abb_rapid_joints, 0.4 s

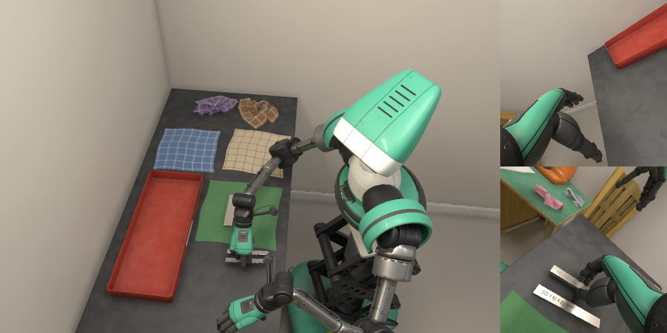R joints 49 25 -56 100 64 -70 -21, 442 45 880, 0 1 -100, 21 98 1, 10, tips 15 38 125, 24 63 125, 6 63 125, -10 43 56, -22 41 51. L joints 30 46 0 116 45 -96 19, 497 329 1034, 0 0 -100, -100 0 0, 96, tips 15 12 123, 21 -106 124, 4 -106 125, -13 -107 122, -28 -104 102. Torso joints 276. Base. Camera 551 836 2229, -10 -67 -74, -99 15 0
T_ROB_R: MoveAbsJ [49.4,24.6,-55.9,99.8,63.6,-69.5,-21.3], vmax, fine, tool0;
T_ROB_R: g_MoveTo 10.2;
T_ROB_R: Set_thumb [14.8,37.7,124.5];
T_ROB_R: Set_index [23.5,62.6,125.4];
T_ROB_R: Set_middle [5.8,63.2,124.7];
T_ROB_R: Set_ring [-10.0,43.1,56.0];
T_ROB_R: Set_little [-22.0,41.5,51.0];
T_ROB_L: MoveAbsJ [30.2,46.3,-0.3,116.5,45.3,-96.4,19.1], vmax, fine, tool0;
T_ROB_L: g_MoveTo 96.0;
T_ROB_L: Set_thumb [15.1,12.0,123.1];
T_ROB_L: Set_index [21.1,-105.7,124.2];
T_ROB_L: Set_middle [4.0,-106.2,125.3];
T_ROB_L: Set_ring [-12.6,-106.9,121.5];
T_ROB_L: Set_little [-28.2,-104.4,102.2];
Set_torso [275.7];
Set_base [0.0,0.0,0.0];

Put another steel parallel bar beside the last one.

T_ROB_R: MoveAbsJ [48.7,24.2,-56.4,98.9,62.9,-68.3,-22.0], vmax, fine, tool0;
T_ROB_R: g_MoveTo 0.2;
T_ROB_R: Set_thumb [18.4,65.2,112.0];
T_ROB_R: Set_index [21.0,47.2,119.6];
T_ROB_R: Set_middle [5.5,52.3,120.0];
T_ROB_R: Set_ring [-10.2,42.9,55.8];
T_ROB_R: Set_little [-21.2,40.6,51.7];
T_ROB_L: MoveAbsJ [30.2,46.3,-0.3,116.5,45.3,-96.4,19.2], vmax, fine, tool0;
Set_base [0.0,0.2,0.0];
